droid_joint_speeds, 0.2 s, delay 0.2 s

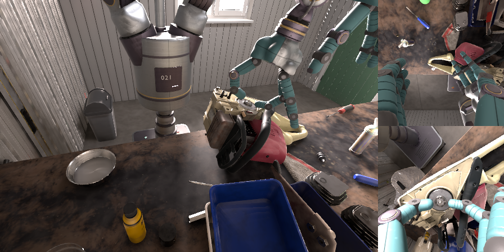R joints -42 63 -6 77 -22 67 4, 614 204 190, -6 -27 -96, 66 71 -24, 40, tips 0 -36 207, 37 161 210, 0 33 210, -37 164 206. L joints 1 30 -15 80 -13 67 81, 727 424 364, 0 0 -100, 0 -100 0, 202, tips 0 119 232, 37 -117 234, 0 -117 234, -37 -117 234. Torso joints 225. Camera 1110 -194 533, -75 26 -61, 30 95 4

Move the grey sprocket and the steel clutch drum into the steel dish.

[0.01, 0.02, -0.01, 0.03, -0.01, -0.05, 0.01, 0.80, 0.000, 0.000, 0.000, 0.000, 0.000, 0.000, 0.000, 0.000, 0.000, 0.000, 0.000, 0.000, 0.00, 0.00, 0.00, 0.00, 0.00, 0.00, 0.00, 0.00, 0.000, 0.000, 0.000, 0.000, 0.000, 0.000, 0.000, 0.000, 0.000, 0.000, 0.000, 0.000, 0.000]
